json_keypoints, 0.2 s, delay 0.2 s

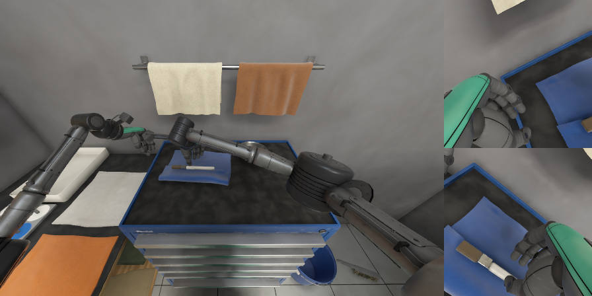R 541 125 181, 0 1 -100, 100 1 0, 22, tips 15 28 124, 21 65 125, 4 65 125, -12 66 122, -27 68 109. L 580 298 201, -1 -31 -95, -100 6 -1, 20, tips 15 -29 124, 21 -65 125, 4 -65 125, -13 -65 122, -27 -67 109. Base. Head 0 36. Camera 100 0 580, 79 0 -61, 0 -100 0
{"right": {"points": [540.9, 123.5, 301.2, 520.2, 124.5, 181.1, 562.6, 124.7, 181.3], "thumb": [15.2, 27.9, 124.1], "index": [21.0, 65.5, 125.3], "middle": [3.7, 65.3, 125.1], "ring": [-12.3, 66.4, 121.7], "little": [-27.3, 67.6, 109.0]}, "left": {"points": [581.2, 335.8, 315.2, 559.4, 299.6, 201.1, 599.8, 297.2, 201.3], "thumb": [14.9, -29.1, 124.3], "index": [20.8, -64.6, 124.9], "middle": [3.9, -64.6, 125.0], "ring": [-12.6, -64.7, 121.8], "little": [-27.2, -66.7, 108.8]}, "base": [0.0, 0.0, 0.000], "head": [-0.001, 0.629]}

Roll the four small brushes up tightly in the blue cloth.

{"right": {"points": [555.6, 104.0, 300.1, 534.9, 107.3, 180.0, 577.4, 107.0, 180.2], "thumb": [15.2, 27.8, 124.2], "index": [21.0, 65.7, 125.3], "middle": [3.7, 65.7, 124.8], "ring": [-12.3, 65.5, 121.5], "little": [-27.6, 68.4, 109.4]}, "left": {"points": [591.6, 320.4, 309.6, 569.6, 287.4, 194.5, 609.8, 284.6, 194.7], "thumb": [15.0, -28.5, 124.2], "index": [20.9, -65.1, 124.7], "middle": [3.9, -64.5, 125.0], "ring": [-12.6, -64.9, 121.8], "little": [-27.1, -66.8, 108.8]}, "base": [0.1, 0.0, 0.000], "head": [-0.003, 0.629]}
